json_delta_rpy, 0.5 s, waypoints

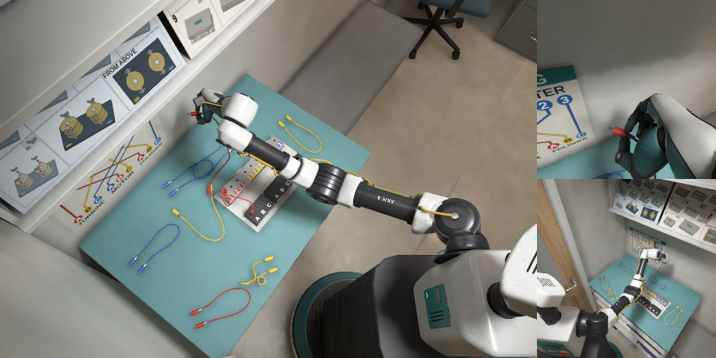R 657 -551 295, 52 9 -85, 18 -98 1, 2, tips 18 34 106, 18 57 108, 7 44 67, -10 42 59, -21 41 54. Base. Camera 497 86 1272, -5 -41 -91, -100 0 5

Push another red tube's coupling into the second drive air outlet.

{"arm": {"position": {"x": 18.3, "y": 105.1, "z": 23.0}, "rotation": {"roll": -1.1, "pitch": 0.6, "yaw": 30.1}, "grip": 0.00, "thumb": {"thumb_x": 0.5, "thumb_y": 3.1, "thumb_z": -1.1}, "index": {"index_x": 1.1, "index_y": -3.5, "index_z": -2.3}, "middle": {"middle_x": 0.0, "middle_y": 0.1, "middle_z": 0.2}, "ring": {"ring_x": -0.1, "ring_y": 0.1, "ring_z": 0.1}, "little": {"little_x": 0.5, "little_y": 0.0, "little_z": 0.0}}, "base": {"forward": 0.1, "left": 0.0, "turn_left": 0.0}}
